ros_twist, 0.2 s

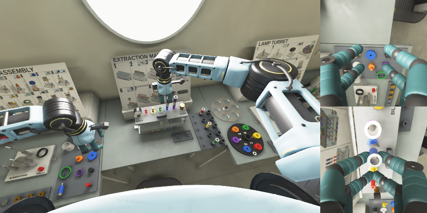R 501 -62 228, -2 -4 -100, -99 -10 3, 7, tips 18 -11 129, 19 12 130, -19 4 128, -19 -6 128. L 316 244 220, 0 0 -100, -99 -12 0, 32, tips 19 24 131, 19 -24 131, -19 -24 131, -19 23 131. Base. Head -5 55. Camera 122 -5 718, 57 -5 -82, -9 -100 0

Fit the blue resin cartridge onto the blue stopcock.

right_twist: {linear: {x: -0.003, y: 0.007, z: 0.030}, angular: {x: 0.00, y: 0.00, z: 0.00}}
right_gripper: {position: 0.000}
right_thumb: {thumb_x: 0.000, thumb_y: 0.000, thumb_z: 0.000}
right_index: {index_x: 0.000, index_y: 0.000, index_z: 0.000}
right_middle: {middle_x: 0.000, middle_y: 0.000, middle_z: 0.000}
right_ring: {ring_x: 0.000, ring_y: 0.000, ring_z: 0.000}
left_twist: {linear: {x: 0.002, y: -0.001, z: -0.001}, angular: {x: 0.00, y: 0.00, z: 0.00}}
left_gripper: {position: 0.032}
left_thumb: {thumb_x: 0.000, thumb_y: 0.000, thumb_z: 0.000}
left_index: {index_x: 0.000, index_y: 0.000, index_z: 0.000}
left_middle: {middle_x: 0.000, middle_y: 0.000, middle_z: 0.000}
left_ring: {ring_x: 0.000, ring_y: 0.000, ring_z: 0.000}
cmd_vel: {linear: {x: 0.000, y: 0.000}, angular: {z: 0.00}}
head: {pan: 0.00, tilt: 0.00}
